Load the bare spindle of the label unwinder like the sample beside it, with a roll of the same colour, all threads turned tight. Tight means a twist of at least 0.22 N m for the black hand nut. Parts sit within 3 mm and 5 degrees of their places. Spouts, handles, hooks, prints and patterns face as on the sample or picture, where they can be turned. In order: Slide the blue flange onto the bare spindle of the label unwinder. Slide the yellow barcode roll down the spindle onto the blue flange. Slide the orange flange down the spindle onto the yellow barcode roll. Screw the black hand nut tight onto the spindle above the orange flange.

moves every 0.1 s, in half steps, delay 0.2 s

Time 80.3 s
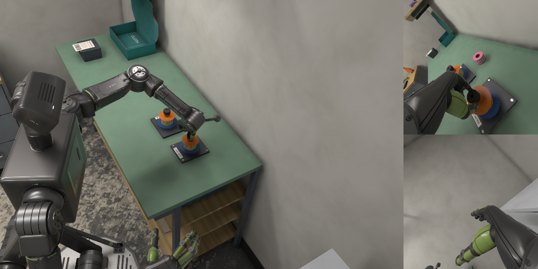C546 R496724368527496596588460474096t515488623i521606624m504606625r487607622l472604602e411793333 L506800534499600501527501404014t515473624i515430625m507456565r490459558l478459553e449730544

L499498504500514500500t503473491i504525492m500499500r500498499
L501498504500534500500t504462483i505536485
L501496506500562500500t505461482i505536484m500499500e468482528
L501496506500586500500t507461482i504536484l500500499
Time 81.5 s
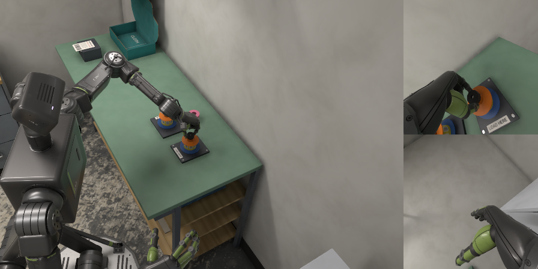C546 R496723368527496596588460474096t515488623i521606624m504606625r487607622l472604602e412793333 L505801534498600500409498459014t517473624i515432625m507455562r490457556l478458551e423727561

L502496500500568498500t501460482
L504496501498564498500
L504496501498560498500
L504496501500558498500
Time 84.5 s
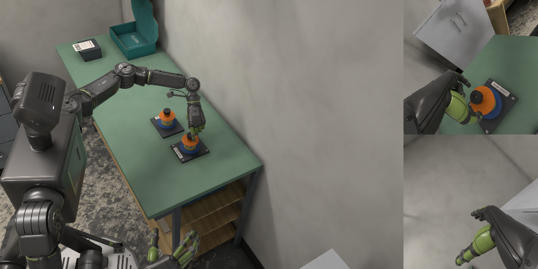C546 R496723368527496596588460474096t515488623i521606624m504606625r487607622l472604602e412793333 L507797535499600501479499598046t516495624i515411625m507456574r490461564l478461559e433736556

L431440484r500499501e435476531
L422454483e427480530
L424466483e432488525
L443480486e449494515
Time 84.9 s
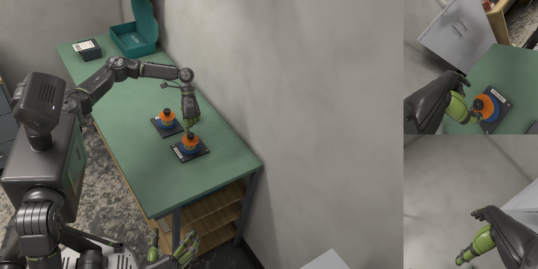C546 R496723368527496596588460474096t515488623i521606624m504606625r487607622l472604602e412793333 L499783533500600501479499598047t515496624i515411625m507456574r490460565l478461559e423731561

L463486489
L481492493
hold
hold
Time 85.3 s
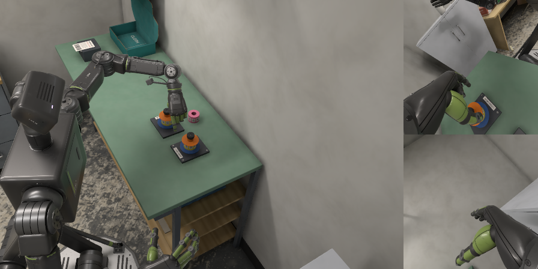C546 R496723368527496596588460474096t515488623i521606624m504606625r487607622l472604602e411793333 L486778530500600501479499598047t515496624i515411625m507456574r490460566l479461559e411729565

hold
hold
hold
hold
L496498497
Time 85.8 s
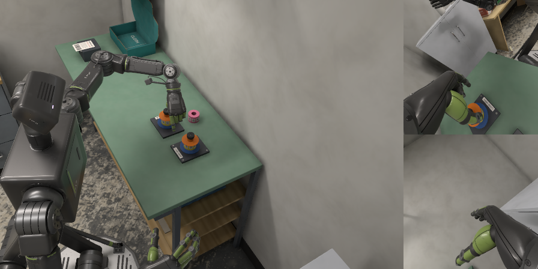C546 R496723368527496596588460474096t515488623i521606624m504606625r487607622l472604602e411793333 L485778530499600501479499598047t515496624i515411625m507456574r490460566l479461559e411729565

hold
hold
hold
hold
hold
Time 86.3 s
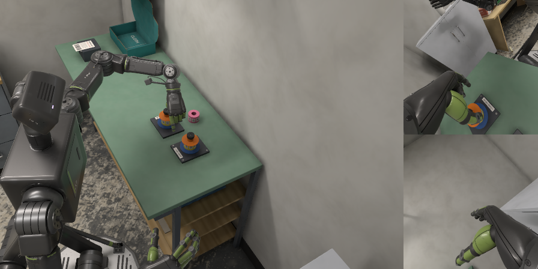C546 R496723368527496596588460474096t515488623i521606624m504606625r487607622l472604602e411793333 L485778529499600501479499598047t515496624i515411625m507456574r490460566l479461559e411729565

hold
hold
hold
hold
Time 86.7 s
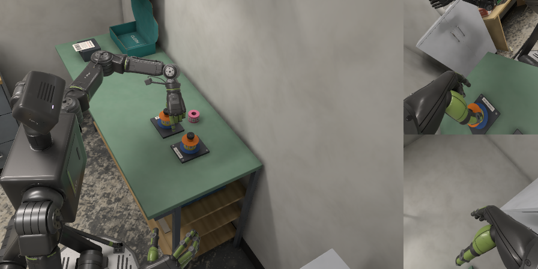C546 R496723368527496596588460474096t515488623i521606624m504606625r487607622l472604602e411793333 L485778529499600500479499598047t515496624i515411625m507456574r490460566l479461559e411729565

hold
hold
hold
hold
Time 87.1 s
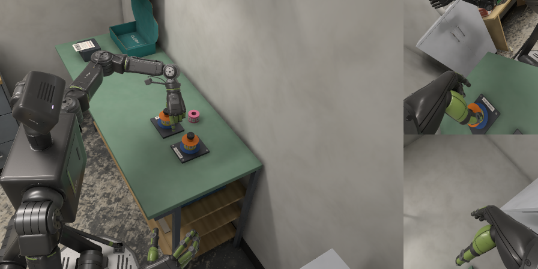C546 R496723368527496596588460474096t515488623i521606624m504606625r487607622l472604602e411793333 L485778529499600500479499598047t515496624i515411625m507456574r490460566l479461559e411729565

done
